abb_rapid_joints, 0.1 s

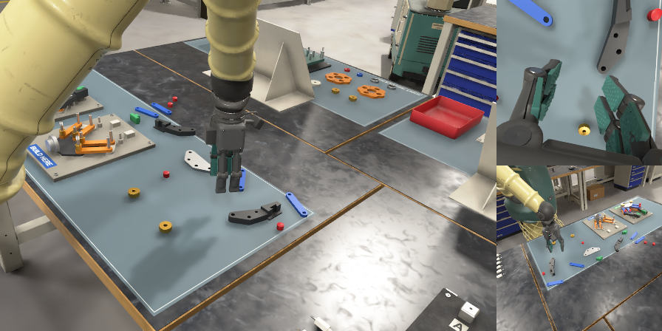R joints 160 32 -8 120 -42 -41 72, 586 -443 94, 0 0 -100, -85 -52 0, 56. Torso joints 562. Base. Camera -188 -677 648, 82 19 -54, 28 -95 9
MoveAbsJ [160.0,31.7,-8.3,119.9,-41.5,-41.2,72.1], vmax, fine, tool0;
g_MoveTo 55.6;
Set_torso [561.7];
Set_base [0.0,0.0,0.0];

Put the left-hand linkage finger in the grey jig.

MoveAbsJ [161.3,34.5,-12.5,118.3,-43.6,-41.9,67.6], vmax, fine, tool0;
Set_torso [560.9];
